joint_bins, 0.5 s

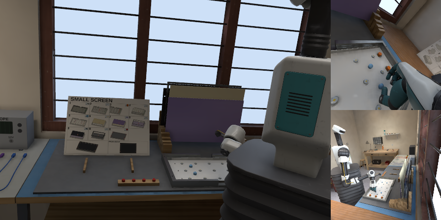R joints -15 9 112 -29 -106 101, 246 -375 858, 0 -1 -100, -26 -97 0, 11, tips 17 28 106, 18 66 107, 7 43 74, -10 40 66, -21 39 60. Torso joints 440. Base. Camera -128 858 1433, 54 -81 -25, -82 -57 8

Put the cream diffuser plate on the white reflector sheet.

128 145 126 114 147 108 30 128 128 128 128 128 128 128 128 128 128 128 128 128 128 128 128 128 128 128
